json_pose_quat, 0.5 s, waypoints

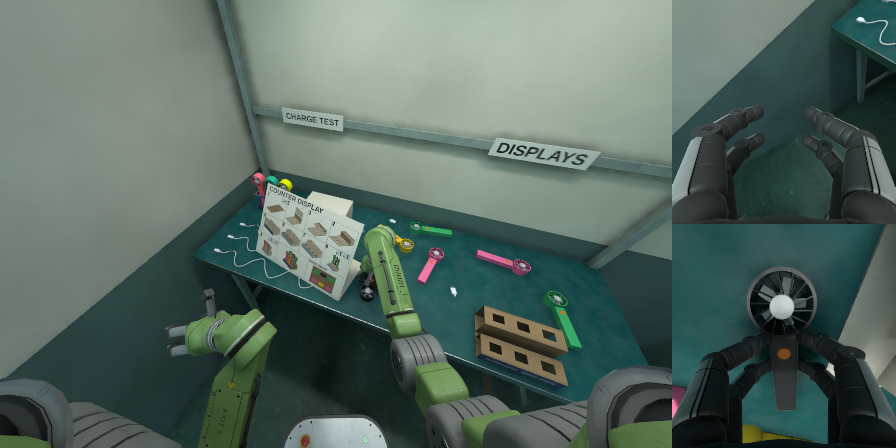R 566 -145 18, 8 -3 -100, 42 91 1, 24, tips 19 -20 146, 18 20 146, -18 20 146, -18 -20 146. L 321 339 210, 28 77 -58, 59 -61 -53, 45, tips 18 30 147, 18 -31 147, -18 -31 147, -18 31 147. Base. Camera 114 -1 765, 71 -1 -70, -2 -100 0
{"right": {"position": [0.566, -0.145, 0.018], "rotation": [0.044, 0.214, 0.976, -0.006], "gripper": 0.024, "thumb": [0.019, -0.020, 0.146], "index": [0.018, 0.020, 0.146], "middle": [-0.018, 0.020, 0.146], "ring": [-0.018, -0.020, 0.146]}, "left": {"position": [0.321, 0.339, 0.210], "rotation": [0.379, -0.858, -0.227, -0.262], "gripper": 0.045, "thumb": [0.018, 0.030, 0.147], "index": [0.018, -0.031, 0.147], "middle": [-0.018, -0.031, 0.147], "ring": [-0.018, 0.031, 0.147]}, "base": [0.000, 0.000, 0.000]}

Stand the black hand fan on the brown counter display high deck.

{"right": {"position": [0.560, -0.165, 0.048], "rotation": [0.046, 0.247, 0.968, 0.025], "gripper": 0.009, "thumb": [0.019, 0.012, 0.128], "index": [0.018, -0.025, 0.118], "middle": [-0.018, -0.023, 0.118], "ring": [-0.018, 0.025, 0.117]}, "left": {"position": [0.321, 0.340, 0.210], "index": [0.018, -0.030, 0.147], "ring": [-0.018, 0.030, 0.147]}}
